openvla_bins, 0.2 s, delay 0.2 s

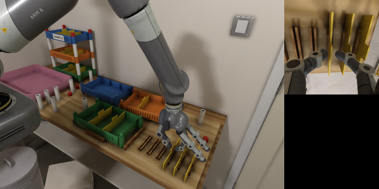R 128 209 735, 7 90 44, 85 18 -50, 16, tips 0 -21 176, 30 124 157, 0 18 178, -30 125 157. Camera 1422, 3 -87 -50

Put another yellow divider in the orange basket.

128 128 128 128 128 128 13 128 132 128 128 128 128 128 125 128 128 128 128
